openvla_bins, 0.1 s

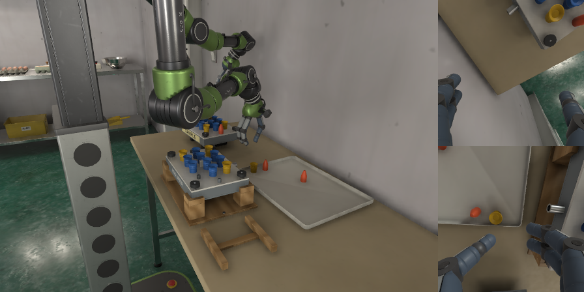R 115 -25 1068, -7 94 33, -78 15 -61, 40, tips 0 -29 146, 12 28 147, -12 28 146. L 60 -316 1524, -1 92 39, -98 -8 16, 126, tips 0 75 145, 12 -74 147, -12 -74 147. Base. Camera 535, 1 -92 -38

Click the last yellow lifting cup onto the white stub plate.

130 139 135 128 126 127 81 128 128 128 128 128 128 128 128 128 128 128 128 128 128 128 255 128 128 128 128 128 128 128 128 128 128 128 128
